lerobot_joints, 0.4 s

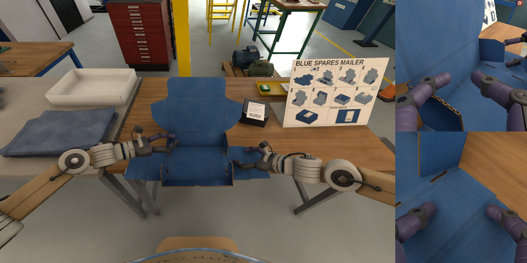R joints 41 54 -76 106 -11 -17 150, 444 -181 16, 57 56 -60, 70 -72 0, 60, tips 0 -38 146, 0 38 147. L joints 24 35 -38 90 -32 10 137, 469 91 92, 46 -86 -22, -84 -50 21, 23, tips 0 20 146, 0 -20 147. Torso joints 519. Base. Head 0 49. Camera 95 0 565, 66 0 -75, 0 -100 0
{"right_j1.pos": 40.8, "right_j2.pos": 54.3, "right_j3.pos": -76.4, "right_j4.pos": 105.8, "right_j5.pos": -10.8, "right_j6.pos": -17.5, "right_j7.pos": 150.3, "right_grip.pos": 47, "right_thumb_x.pos": 0.0, "right_thumb_y.pos": -38.3, "right_thumb_z.pos": 145.7, "right_index_x.pos": 0.0, "right_index_y.pos": 37.9, "right_index_z.pos": 146.5, "left_j1.pos": 24.4, "left_j2.pos": 34.8, "left_j3.pos": -37.9, "left_j4.pos": 90.0, "left_j5.pos": -32.5, "left_j6.pos": 10.2, "left_j7.pos": 136.9, "left_grip.pos": 18, "left_thumb_x.pos": 0.0, "left_thumb_y.pos": 19.6, "left_thumb_z.pos": 146.2, "left_index_x.pos": 0.0, "left_index_y.pos": -19.8, "left_index_z.pos": 146.6, "t1.pos": 518.6, "forward.pos": 0.0, "left.pos": 0.0, "turn_left.pos": 0.0, "pan.pos": 0.0, "tilt.pos": 48.7}

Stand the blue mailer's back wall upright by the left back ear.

{"right_j1.pos": 39.9, "right_j2.pos": 62.1, "right_j3.pos": -74.9, "right_j4.pos": 116.3, "right_j5.pos": -11.8, "right_j6.pos": -17.2, "right_j7.pos": 151.4, "right_grip.pos": 39, "right_thumb_x.pos": 0.0, "right_thumb_y.pos": -32.0, "right_thumb_z.pos": 145.4, "right_index_x.pos": 0.0, "right_index_y.pos": 32.6, "right_index_z.pos": 146.3, "left_j1.pos": 21.7, "left_j2.pos": 34.7, "left_j3.pos": -38.2, "left_j4.pos": 89.4, "left_j5.pos": -30.9, "left_j6.pos": 12.4, "left_j7.pos": 133.7, "left_grip.pos": 17, "left_thumb_x.pos": 0.0, "left_thumb_y.pos": 19.8, "left_thumb_z.pos": 146.2, "left_index_x.pos": 0.0, "left_index_y.pos": -18.1, "left_index_z.pos": 146.6, "t1.pos": 518.2, "forward.pos": -0.1, "left.pos": -0.1, "turn_left.pos": 0.0, "pan.pos": 0.0, "tilt.pos": 48.8}
